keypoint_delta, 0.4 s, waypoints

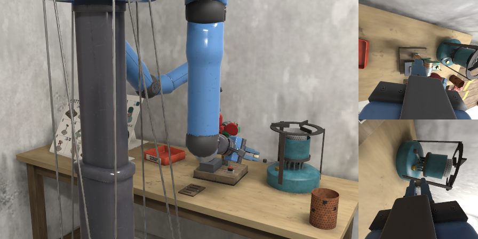R 298 518 1527, 84 39 39, 25 -90 36, 16. L 173 395 1804, 37 93 -1, 78 -32 -54, 0. Base. Camera 666, 0 24 97, 100 0 0

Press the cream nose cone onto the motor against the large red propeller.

R442487529484422578454453569 L549513501487501463486502460 B500500500
